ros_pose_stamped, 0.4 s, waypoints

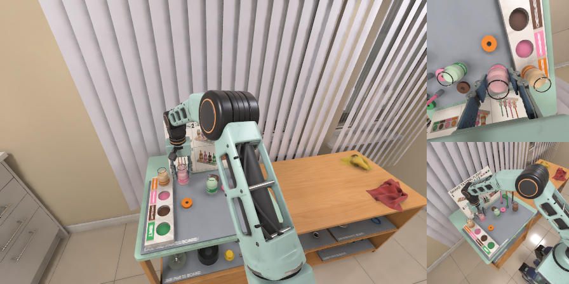R 601 160 124, 0 0 -100, 0 100 0, 50. Base. Camera 7 120 699, 81 -14 -57, -17 -99 0
pose: {position: {x: 0.6012, y: 0.1603, z: 0.1240}, orientation: {x: -0.001, y: -1.000, z: 0.001, w: 0.002}}
gripper: {position: 0.0499}
base: {forward: 0.0000, left: 0.0000, turn_left: 0.000}

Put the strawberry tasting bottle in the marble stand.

pose: {position: {x: 0.5673, y: 0.2373, z: 0.1161}, orientation: {x: -0.001, y: -1.000, z: 0.002, w: 0.003}}
gripper: {position: 0.0412}
